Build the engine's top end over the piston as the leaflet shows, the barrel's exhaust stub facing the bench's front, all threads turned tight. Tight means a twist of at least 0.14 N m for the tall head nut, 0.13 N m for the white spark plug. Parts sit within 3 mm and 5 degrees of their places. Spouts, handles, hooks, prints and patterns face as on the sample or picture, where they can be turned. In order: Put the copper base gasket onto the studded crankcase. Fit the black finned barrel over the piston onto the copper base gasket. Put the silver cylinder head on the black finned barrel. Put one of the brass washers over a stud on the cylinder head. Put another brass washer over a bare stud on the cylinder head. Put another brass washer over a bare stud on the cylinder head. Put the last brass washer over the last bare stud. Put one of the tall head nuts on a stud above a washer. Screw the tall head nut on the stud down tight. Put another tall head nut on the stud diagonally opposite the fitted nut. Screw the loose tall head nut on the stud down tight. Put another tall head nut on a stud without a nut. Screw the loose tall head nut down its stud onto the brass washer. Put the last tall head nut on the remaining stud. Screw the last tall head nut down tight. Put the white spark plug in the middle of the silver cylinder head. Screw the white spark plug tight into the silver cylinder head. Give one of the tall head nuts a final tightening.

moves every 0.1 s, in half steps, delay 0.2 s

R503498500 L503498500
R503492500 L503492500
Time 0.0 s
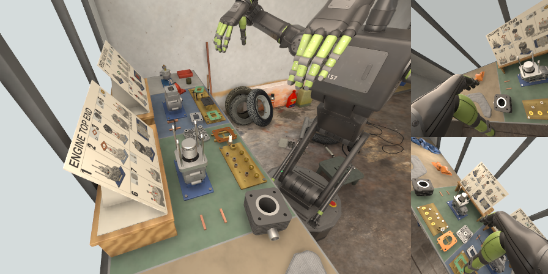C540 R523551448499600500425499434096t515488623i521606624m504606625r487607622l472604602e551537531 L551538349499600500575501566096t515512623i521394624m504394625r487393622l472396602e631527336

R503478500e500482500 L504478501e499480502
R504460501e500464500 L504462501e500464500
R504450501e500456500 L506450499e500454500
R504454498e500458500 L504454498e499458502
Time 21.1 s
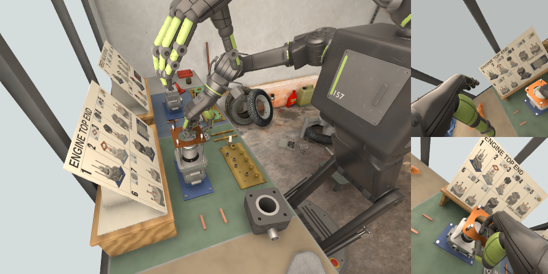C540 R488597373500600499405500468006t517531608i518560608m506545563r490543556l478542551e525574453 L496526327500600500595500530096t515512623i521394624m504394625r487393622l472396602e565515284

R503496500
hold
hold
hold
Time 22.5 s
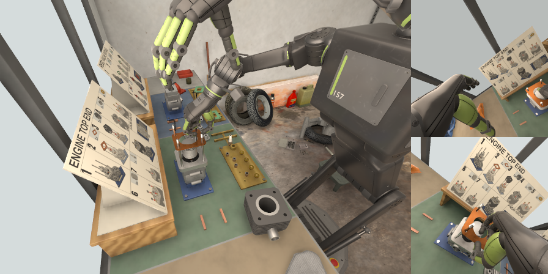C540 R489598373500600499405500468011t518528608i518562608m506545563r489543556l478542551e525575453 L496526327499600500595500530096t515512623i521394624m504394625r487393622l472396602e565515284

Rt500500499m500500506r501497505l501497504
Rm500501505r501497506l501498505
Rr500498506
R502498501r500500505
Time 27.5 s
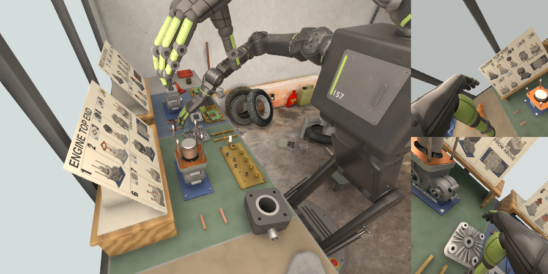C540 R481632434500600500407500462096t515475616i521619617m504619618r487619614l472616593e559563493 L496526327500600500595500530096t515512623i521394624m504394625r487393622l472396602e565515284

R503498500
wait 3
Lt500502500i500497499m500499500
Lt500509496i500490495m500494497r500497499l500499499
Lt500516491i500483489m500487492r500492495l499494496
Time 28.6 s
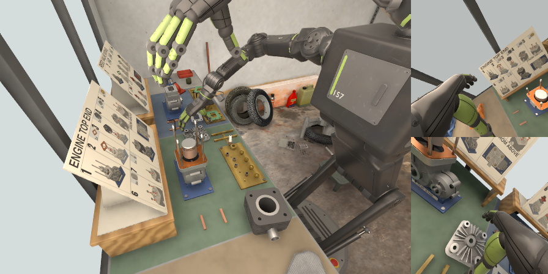C540 R481635434500600500407500462096t515475616i521619617m504619618r487619614l472616593e558564492 L496526327500600500595500530096t517531612i521375612m504377615r487380613l471387596e565515284

Lt499501498r500497497
hold
Lm500499500l499497496
L502502504503502500500
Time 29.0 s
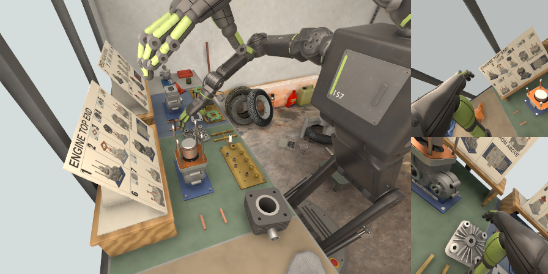C540 R481635434500600500407500462096t515475616i521619617m504619618r487619614l472616593e558564492 L496526327500600500595500530096t515536607i521371607m504370608r487370605l470378587e565515284

L502508511507504500500
L500514517511508498500e498508496
L499518524516510499500e498510493
L500522533521512498500e497516490
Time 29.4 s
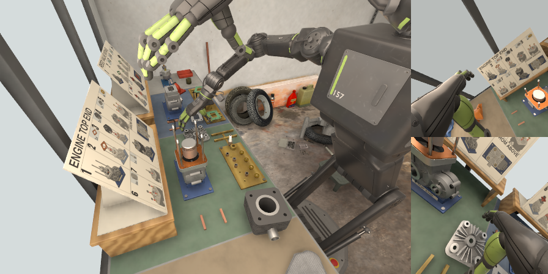C540 R481635434500600500407500462096t515475616i521619617m504619618r487619614l472616593e558564492 L496527329500600503596499528096t515536606i521371607m504369608r487369604l470377586e564516283

L503526540525514496500e497520490
L505528546531514496500e496524489
L508528556535516496500e495530486
L515526564542516494500e498530483
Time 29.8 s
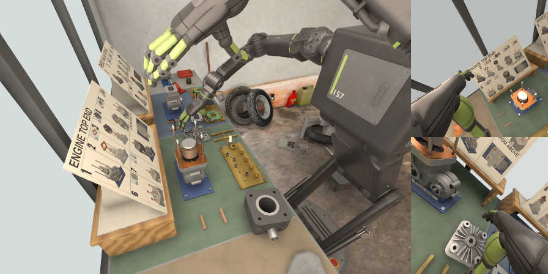C540 R481635434500600500407500462096t515475616i521619617m504619618r487619614l472616593e558564492 L495532336502599517598494520096t515536606i521371607m504369608r487369604l470377586e564519281

L521524566547516491500e499532482
L524520568554514488500e499536482
L528512569559512485500e500540480
L534500568563508483500e499544482
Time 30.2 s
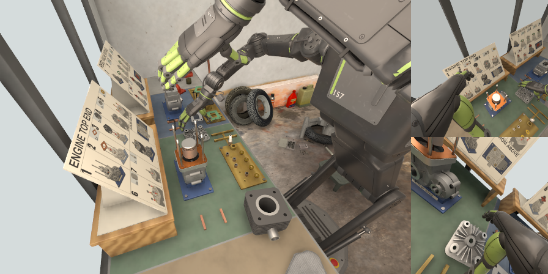C540 R481635434500600500407500462096t515475616i521619617m504619618r487619614l472616593e558564492 L498538351511589545599486505096t515536606i521371607m504369608r487369604l470377586e564525278

L536488562567504478500e504542478
L536478555573502470500e507544478
L533458542579498462500e504550481
L526438525582494454500e507544480
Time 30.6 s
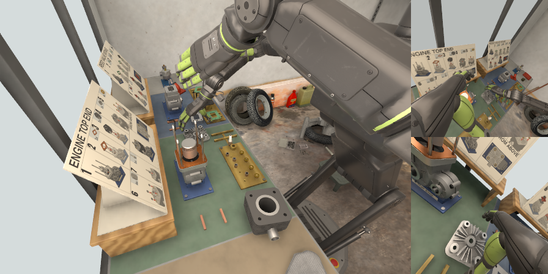C540 R481635434500600500407500462096t515475616i521619617m504619618r487619614l472616593e558564492 L505537368525557578596474488096t515536606i521371607m504369608r487369604l470377585e564534273

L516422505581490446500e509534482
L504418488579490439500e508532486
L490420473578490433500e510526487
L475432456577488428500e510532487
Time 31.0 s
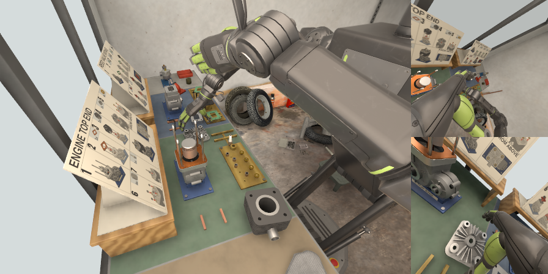C540 R481634434500600500407500462096t515475616i521619617m504619618r487619614l472616593e558564492 L510520374528485595582453468096t515536606i521371607m504369608r487369604l470377585e567544267

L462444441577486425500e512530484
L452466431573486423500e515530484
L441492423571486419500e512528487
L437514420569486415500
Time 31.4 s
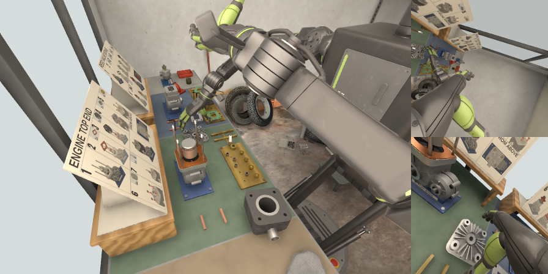C540 R481634434500600500407500462096t515475616i521619617m504619618r487619614l472616593e558564492 L503505365501433574560441446096t515536606i521371607m504369608r487369604l470377585e569548265

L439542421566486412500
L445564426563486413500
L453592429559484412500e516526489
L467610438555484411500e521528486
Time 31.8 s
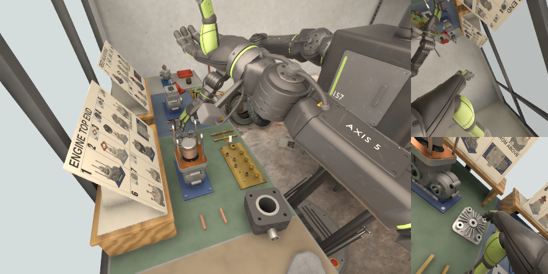C540 R481635434500600500407500462096t515475616i521619617m504619618r487619614l472616593e558565492 L487508347446422531530448420096t515536606i521371607m504369608r487369604l470377585e573554261

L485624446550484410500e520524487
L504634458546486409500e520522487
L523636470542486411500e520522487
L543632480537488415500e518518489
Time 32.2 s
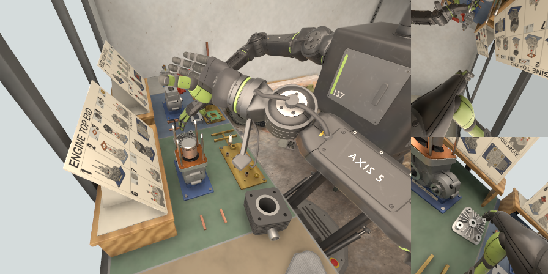C540 R481635434500600500407500462096t515475616i521619617m504619618r487619614l472616593e558564492 L478534332405469497512472405096t515536606i521371607m504369608r487369604l470377585e577559258

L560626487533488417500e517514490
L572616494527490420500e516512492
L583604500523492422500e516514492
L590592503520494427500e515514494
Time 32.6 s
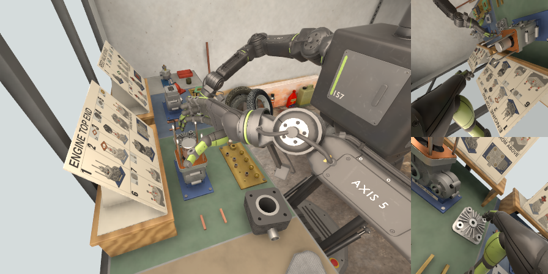C540 R481635434500600500407500462096t515475616i521619617m504619618r487619614l472616593e558564492 L486566327407534488510493401096t515536606i521371607m504369608r487369604l470377585e582564255

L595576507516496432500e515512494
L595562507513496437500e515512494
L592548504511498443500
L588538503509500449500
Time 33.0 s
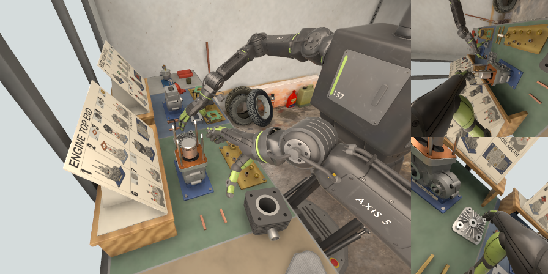C540 R481635434500600500407500462096t515475616i521619617m504619618r487619614l472616593e558564492 L506588328439579493514502401096t515536606i521371607m504369608r487369604l470377585e586567253

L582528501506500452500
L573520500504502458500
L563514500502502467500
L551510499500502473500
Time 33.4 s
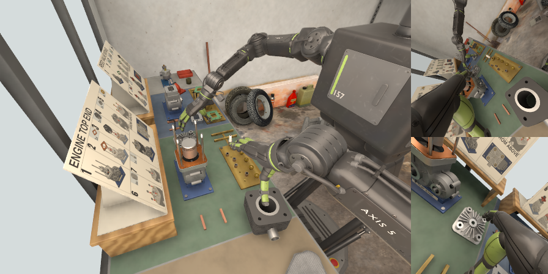C540 R481635434500600500407500462096t515475616i521619617m504619618r487619614l472616593e558564492 L528599329479598499516502401096t515536606i521371607m504369608r487369604l470377585e589568252

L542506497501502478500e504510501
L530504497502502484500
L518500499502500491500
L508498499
